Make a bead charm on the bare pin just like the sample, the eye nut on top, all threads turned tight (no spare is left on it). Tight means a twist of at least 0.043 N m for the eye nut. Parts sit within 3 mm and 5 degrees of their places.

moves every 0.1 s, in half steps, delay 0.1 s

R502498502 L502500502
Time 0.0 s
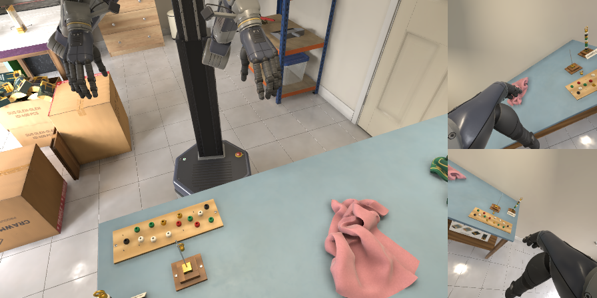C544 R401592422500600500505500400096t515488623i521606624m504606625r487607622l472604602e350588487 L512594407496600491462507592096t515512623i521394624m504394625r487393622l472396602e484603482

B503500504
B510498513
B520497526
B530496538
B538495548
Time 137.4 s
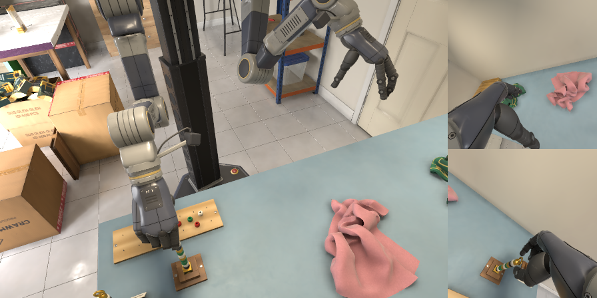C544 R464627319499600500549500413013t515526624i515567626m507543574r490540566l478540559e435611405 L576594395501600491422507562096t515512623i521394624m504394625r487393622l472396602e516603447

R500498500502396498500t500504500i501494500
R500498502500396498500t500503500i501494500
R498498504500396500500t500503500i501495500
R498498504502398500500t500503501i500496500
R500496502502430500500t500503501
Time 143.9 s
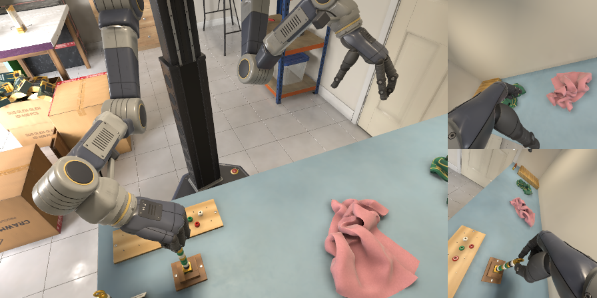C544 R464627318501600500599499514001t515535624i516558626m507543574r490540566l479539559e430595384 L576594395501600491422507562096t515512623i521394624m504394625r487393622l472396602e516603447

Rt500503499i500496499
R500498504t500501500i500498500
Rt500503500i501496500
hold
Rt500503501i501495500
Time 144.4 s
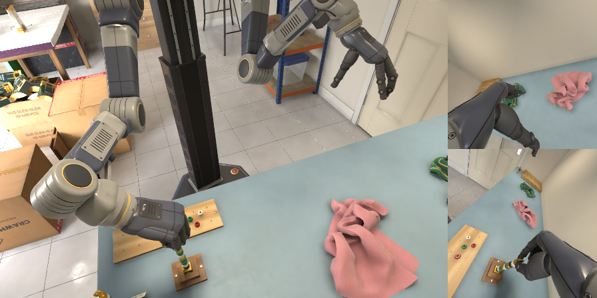C544 R464627319501600500599499514000t515538624i516554626m507543574r490540566l479539559e430595384 L576594395501600491422507562096t515512623i521394624m504394625r487393622l472396602e516603447

R500498502500516502500t500500499i500499500
R500500502500558502500t500504498i500495498m500500499r500500499l500500499
R502500504500594500500t501507497i501494497m500500497r500500497l500500498
R500498504498606500500t501508497i501493497l500500497
R500498504498608500500t502507498i501495498m500500497r500500497
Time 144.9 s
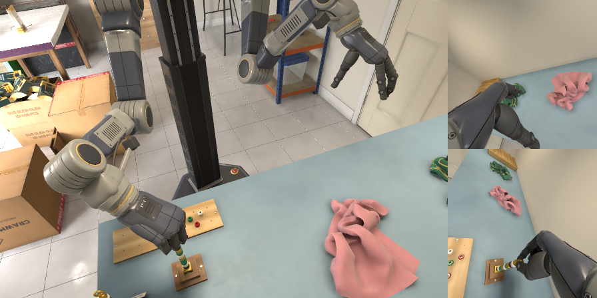C544 R464627318500600501594500465000t514539624i517551625m507543572r490540564l479540558e431603392 L576594395501600491422507562096t515512623i521394624m504394625r487393622l472396602e516603447

R502500504500608500500m500500497r500500497l501500498
R502500502500608500500t502507498i501494498m500500497l501501498
R502498502498608500500t502508498i501493498m500500497r500501497l500501498
R502498502498606502500
R500500502500606502500t503509497i501493497m500500497r500501498l500500498
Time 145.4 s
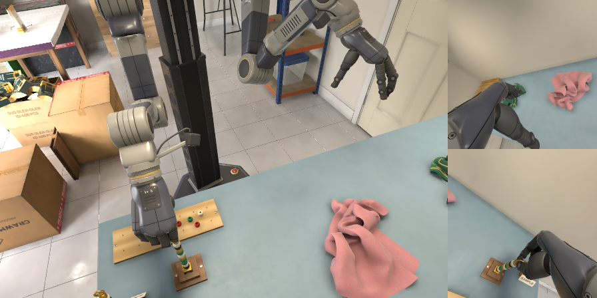C544 R464627319501600500509500400000t513540624i517551625m507544568r490541560l479541554e438613409 L576594395501600491422507562096t515512623i521394624m504394625r487393622l472396602e516603447

R500500502500608500500t504510497i501492497m500500497r500501498l500501498
R500500502500608502500t506511496r500501498l500501498
R500498502500592502500t504510497i501492497m500501498l500501498
R502498502500550502500t505510497m500501498r500501498
hold
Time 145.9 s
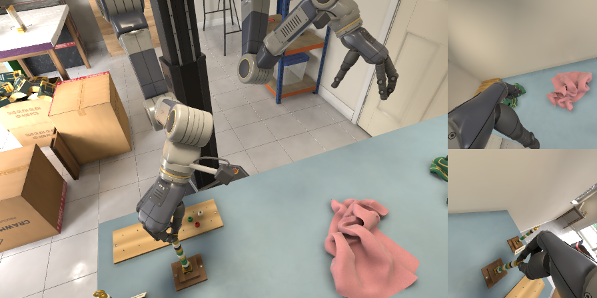C544 R464627318501600499434500425000t509541623i517549624m507544564r490542557l478542552e448608404 L576594395501600491422507562096t515512623i521394624m504394625r487393622l472396602e516603447

R498498504502502500500
hold
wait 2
Rt507508498i501495498r499501500
Rt507499500i500504500m500499505r500499504l501499503
R500498504t506489501i498515501m499501507r500498508l501497505
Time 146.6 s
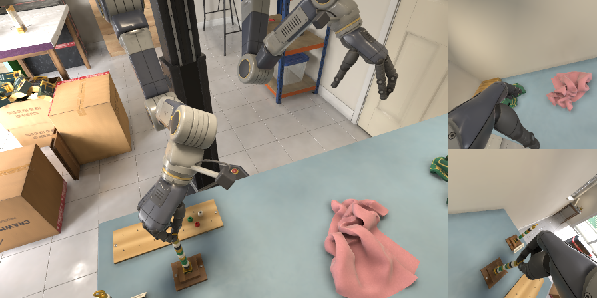C544 R464627318500600500433500426000t508540623i517549624m507545563r490543556l478542551e449607403 L576594395501600491422507562096t515512623i521394624m504394625r487393622l472396602e516603447

Rt506486501i497518501m499499510r500499506l500498504
Rt506486501i497519501m500498505r500499503
Rt502493500i499508500m500499504r500500502l500500502
Rt501498500i500502500r500499503
Rt500501500r500500502
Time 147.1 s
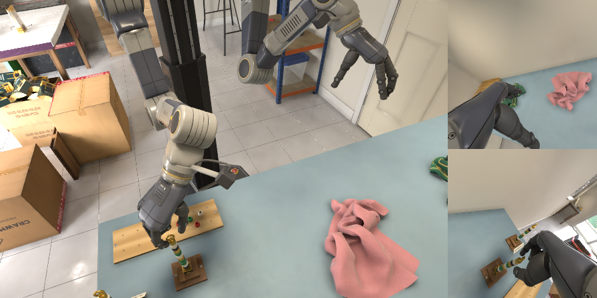C544 R464627319500600500432500426015t515525624i515569625m506543573r490540563l478539556e449607403 L576594395501600491422507562096t515512623i521394624m504394625r487393622l472396602e516603447

R500490502t499499500i500501500r500500502l500500502
R500472504
R497454512t500499500
R492444528l501500501
R485446547
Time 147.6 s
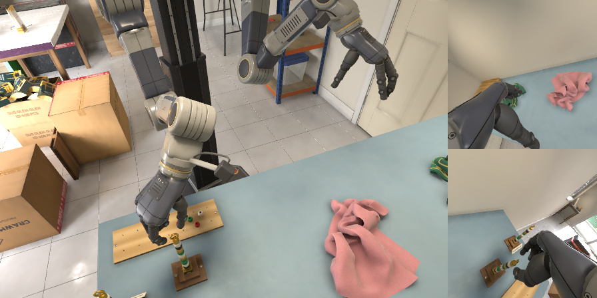C544 R464621319500600500432500426017t515525624i515569625m506543574r490540566l478539559e450606402 L576594395501600491422507562096t515512623i521394624m504394625r487393622l472396602e516603447

R480456567
R477468579
R477474581
R480480571
R483484557
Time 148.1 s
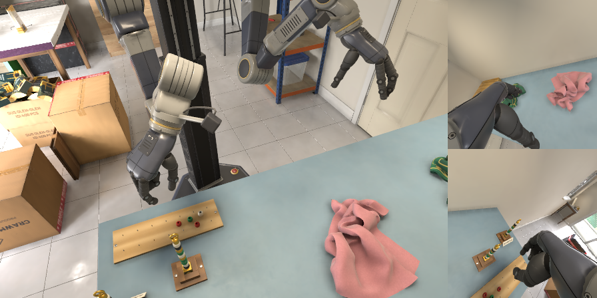C544 R458610339500600499432500426017t515525624i515569625m506543574r490540566l479539560e446611410 L576594395501600491422507562096t515512623i521394624m504394625r487393622l472396602e516603447

R488490537e507506520
R495496518
hold
hold
hold
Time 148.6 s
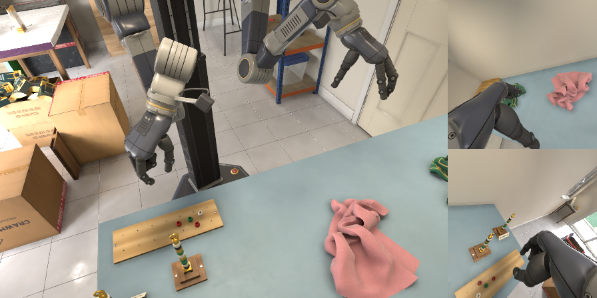C544 R456608345500600500432500426017t515525624i515569625m506543574r490540566l479539560e447612413 L576594395501600491422507562096t515512623i521394624m504394625r487393622l472396602e516603447

hold
hold
hold
hold
hold
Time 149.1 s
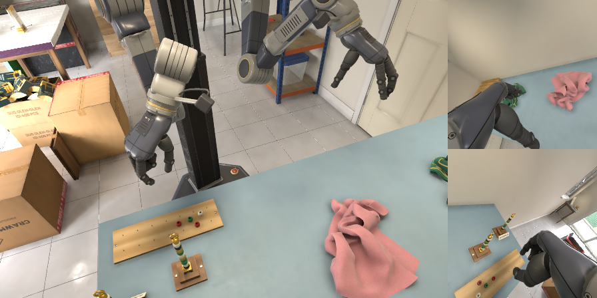C544 R456608345500600500432500426017t515525624i515569625m506543574r490540566l479539560e447612413 L576594395501600491422507562096t515512623i521394624m504394625r487393622l472396602e516603447

hold
hold
hold
hold
hold
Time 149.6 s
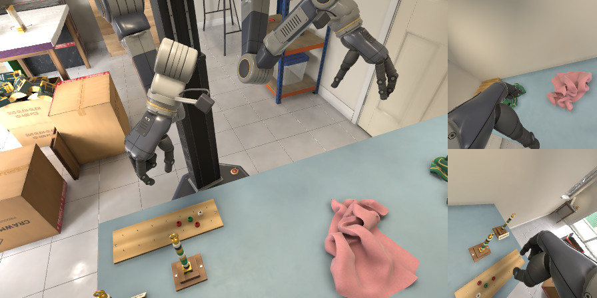C544 R456608345500600500432500426017t515525624i515569625m506543574r490540566l479539560e447612413 L576594395501600491422507562096t515512623i521394624m504394625r487393622l472396602e516603447

done
